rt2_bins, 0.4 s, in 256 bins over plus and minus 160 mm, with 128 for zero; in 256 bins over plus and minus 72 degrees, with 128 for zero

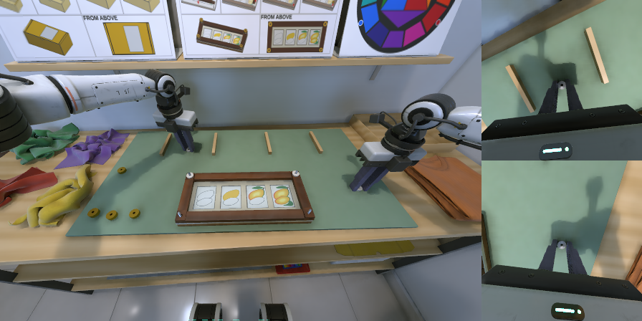R 449 -378 21, 0 0 -100, 3 -100 0, 25. L 633 208 23, 13 -3 -99, -23 -97 0, 20. Base. Head 0 46. Camera 151 0 444, 70 0 -72, 0 -100 0

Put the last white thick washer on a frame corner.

0 125 133 133 128 128 128 227 123 127 133 128 128 128 230 128 128 128 128 128
